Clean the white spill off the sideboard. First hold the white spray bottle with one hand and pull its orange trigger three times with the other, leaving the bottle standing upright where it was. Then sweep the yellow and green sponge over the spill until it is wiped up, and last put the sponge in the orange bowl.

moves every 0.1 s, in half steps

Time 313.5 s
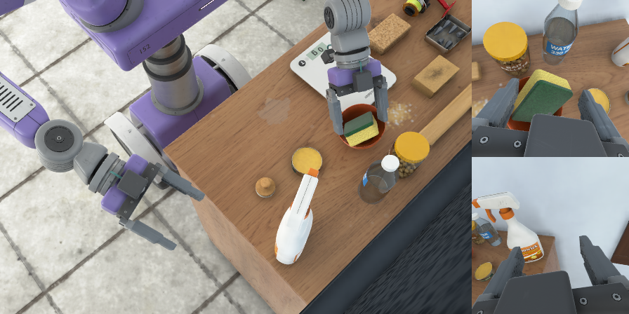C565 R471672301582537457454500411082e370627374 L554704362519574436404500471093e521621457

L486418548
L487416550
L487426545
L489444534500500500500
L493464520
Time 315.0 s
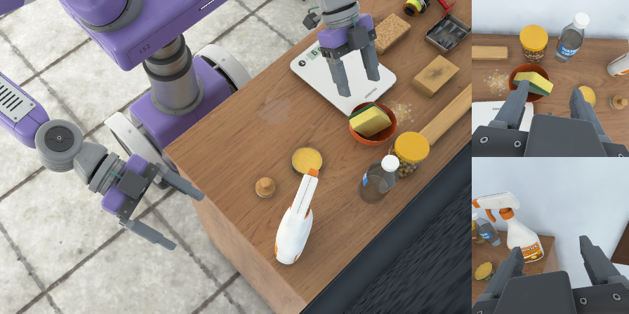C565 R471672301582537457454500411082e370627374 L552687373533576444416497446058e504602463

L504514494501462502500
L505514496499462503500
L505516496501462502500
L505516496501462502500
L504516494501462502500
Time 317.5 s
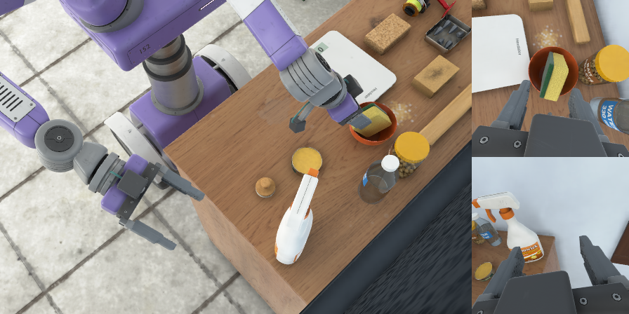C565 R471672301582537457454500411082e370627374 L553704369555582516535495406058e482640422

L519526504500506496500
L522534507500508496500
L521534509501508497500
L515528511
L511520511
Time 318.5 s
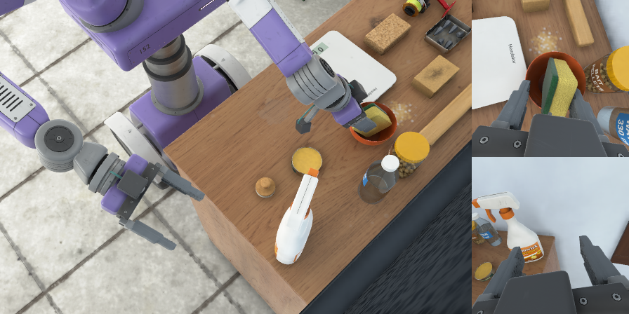C565 R471672301582537457454500411082e370627374 L559713372558580513530494405058e482642421

hold
hold
hold
hold
L500498500
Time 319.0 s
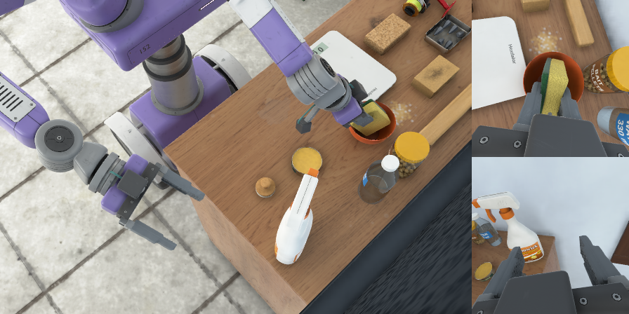C565 R471672301582537457454500411082e370627374 L559713372558580513530494405027e482641421

L499494498499500503497
L499490496497500503500
L499494498496500506500
L499498498495502508500
L502500499495502508500
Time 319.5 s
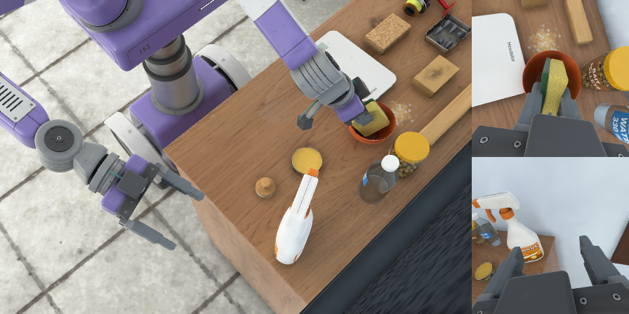C565 R471672301582537457454500411082e370627374 L559711371554583510529492405026e484639422

L502500499495500508500
L502500499494500507500
L501500497494500507500
L499502498495500508500
L499500498495500508500
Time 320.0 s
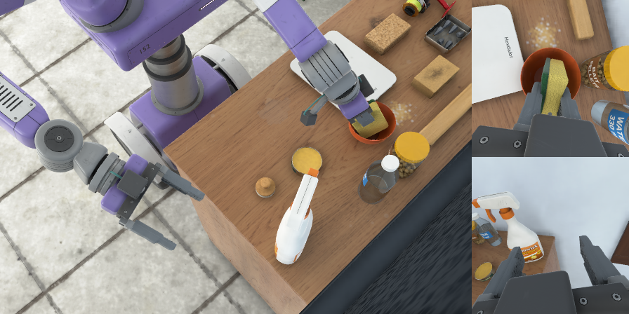C565 R471672301582537457454500411082e370627374 L559712371548587505530489405026e487637424

L502500499495502508500
L502500499497502508500
L501500497495500508500
L499500496495500508500
L500500500495500508500
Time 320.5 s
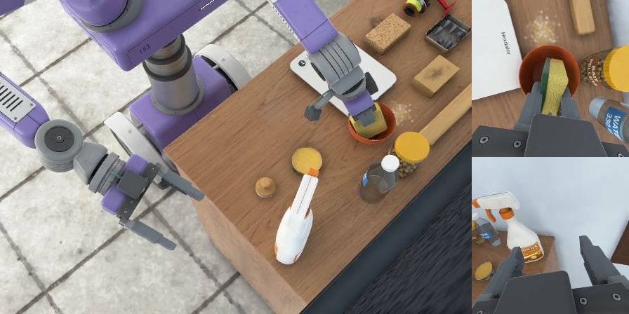C565 R471672301582537457454500411082e370627374 L559712371542591501530487406026e491635426

L500500500495500508500
L501500497495500508500
L500500496494502507500
L501500497494502507500
L500500500495500508500
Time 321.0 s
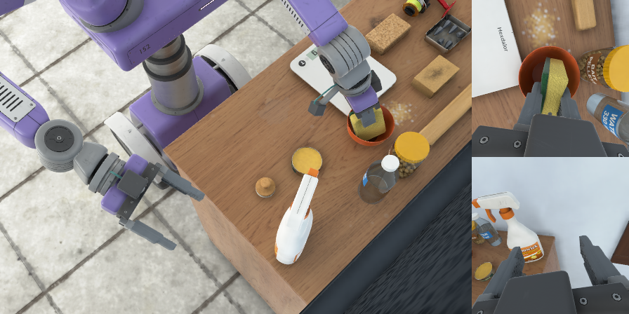C565 R471672301582537457454500411082e370627374 L559712370535593496531484406026e494633428

L500500500495500508500
L499500498495500508500
L501500497497500508500
L501500497495502508500
L499500498495502508500
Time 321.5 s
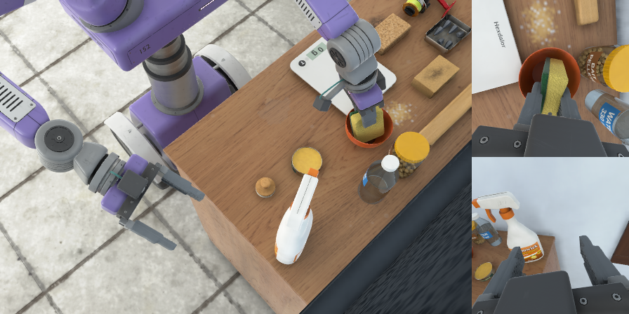C565 R471672301582537457454500411082e370627374 L559712370528596491531482407026e498632430

L500500500495500508500
L499500498495500508500
L502500499494500507500
L501500497494500507500
L499498498495502508500
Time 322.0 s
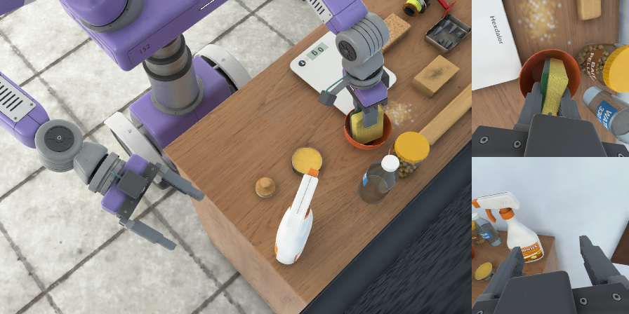C565 R471672301582537457454500411082e370627374 L559712369521597486532479408026e501631432

L499498498495502508500
L501500497495500508500
L501500497495500508500
L502500499497500508500
L499498498495500508500
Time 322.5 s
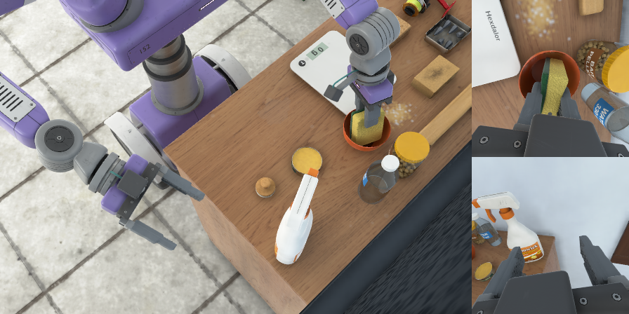C565 R471672301582537457454500411082e370627374 L560711369514597481533478408026e505632435

L499500498495502508500
L500500500494502507500
L499500498493500505500
L497500499493500503500
L496502500492500501500
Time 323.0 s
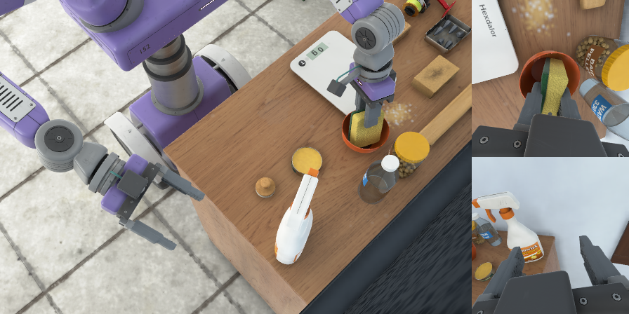C565 R471672301582537457454500411082e370627374 L559711368509596475534473410026e508631437

hold
L500500500497500499500
hold
hold
L498502501497500499500
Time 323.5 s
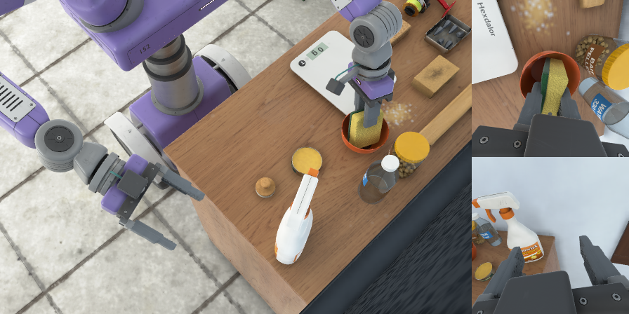C565 R471672301582537457454500411082e370627374 L559712368510596473534471410026e508629438

L496502501492500497500
L494502500490500497500
L496500500492500497500
L496502500492500497500
L496502500490500497500
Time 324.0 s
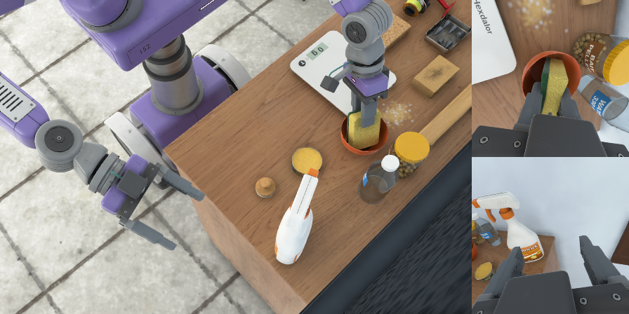C565 R471672301582537457454500411082e370627374 L558712368513593466533463413026e507625440

L496502500490500497500
L496502501490500497500
L496502500490500497500
L496502501492500497500
L498506501492500497500
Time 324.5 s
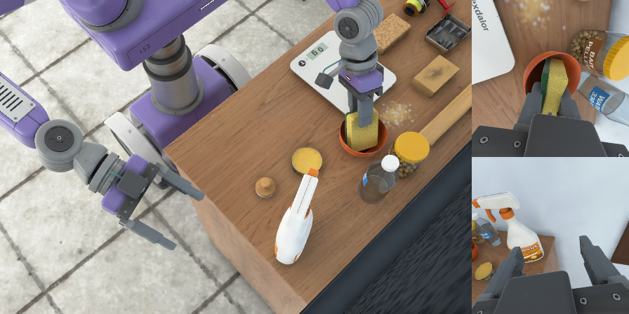C565 R471672301582537457454500411082e370627374 L557713369516589458531455416026e508621443

L497506499
L498506501497500499500
hold
L500500500
hold
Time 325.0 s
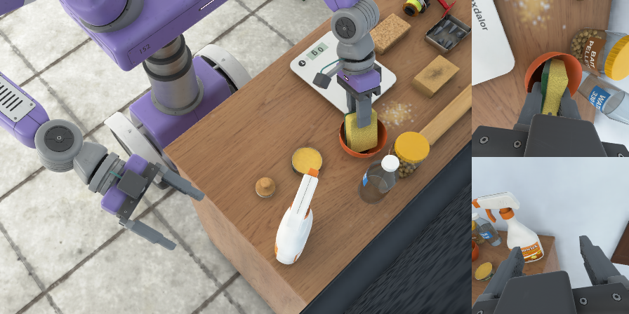C565 R471672301582537457454500411082e370627374 L556714369517588456531453417026e508621444

L500500500500500500512
hold
hold
hold
L500498500
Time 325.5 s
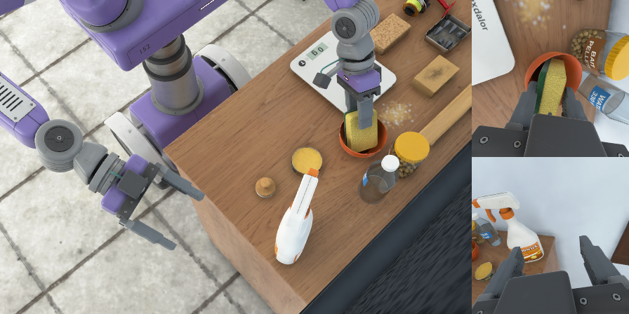C565 R471672301582537457454500411082e370627374 L556714369517588456531453417038e508621444

L498484507
L495468515500500500540
L493456520500500500540
L491450523500500500530
L491436527
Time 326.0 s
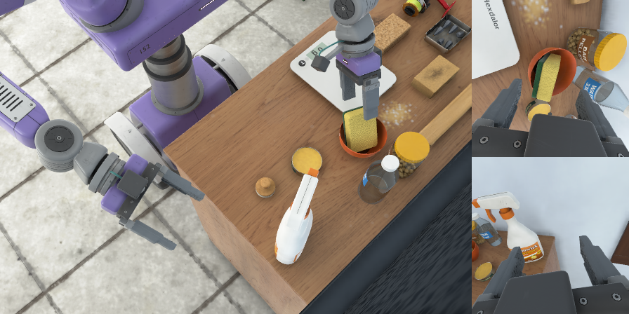C565 R471672301582537457454500411082e370627374 L555703373517588456531453417082e506614448

L489422532
L487416535
L487420533
L490438525
L496460517
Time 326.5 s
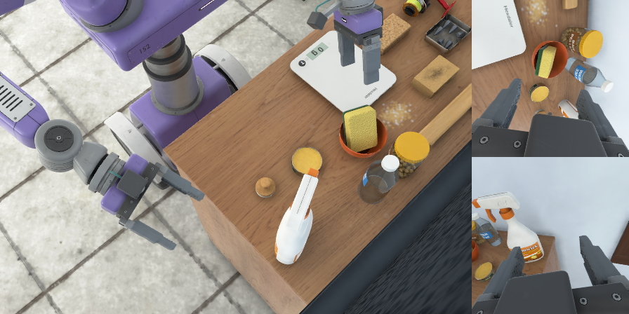C565 R471672301582537457454500411082e370627374 L551684381517588456531453417082e500601459

L498480507
hold
hold
L500500500
hold
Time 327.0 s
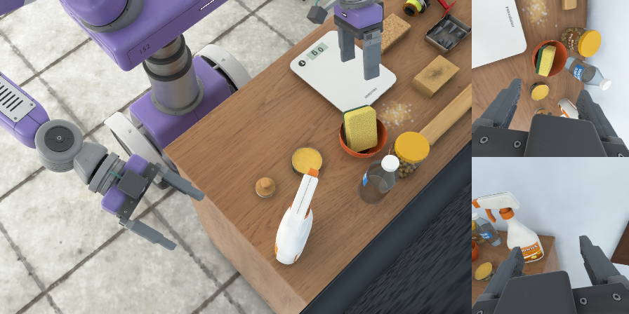C565 R471672301582537457454500411082e370627374 L551682382517588456531453417082e499600461

hold
hold
hold
hold
hold
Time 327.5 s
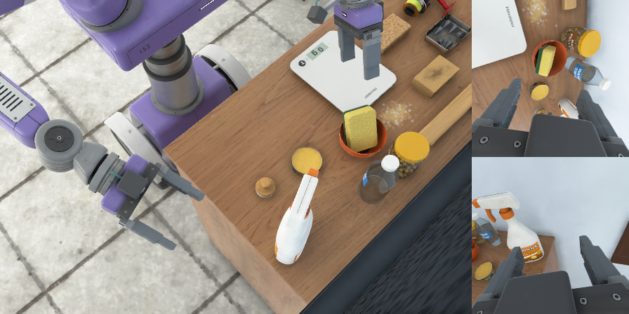C565 R471672301582537457454500411082e370627374 L551682382517588456531453417082e499600461

hold
hold
hold
hold
hold
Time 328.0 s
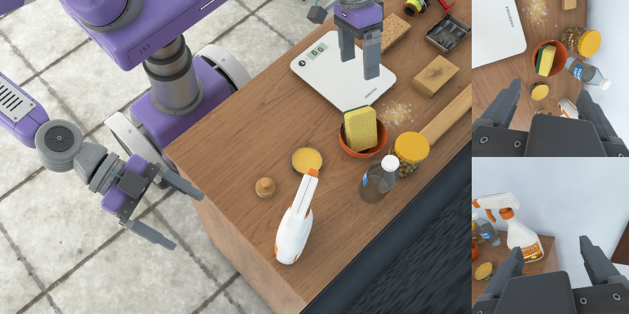C565 R471672301582537457454500411082e370627374 L551682382517588456531453417082e499600461

done
